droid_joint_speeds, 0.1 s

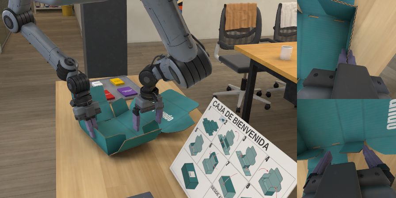R joints 21 22 -68 85 -54 -55 35, 300 -45 90, 3 9 -100, 99 -14 2, 94. L joints -2 40 -72 97 -13 -36 -11, 137 89 47, 5 -36 -93, -98 14 -11, 7. Torso joints 674. Base. Camera -457 -859 706, 62 66 -42, 74 -68 2

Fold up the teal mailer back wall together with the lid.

[-0.17, 0.07, -0.02, 0.33, -0.08, -0.22, 0.20, 0.00, 0.01, -0.01, 0.00, -0.02, 0.00, 0.01, 0.00, 1.00, -0.001, 0.000, 0.000, 0.00]
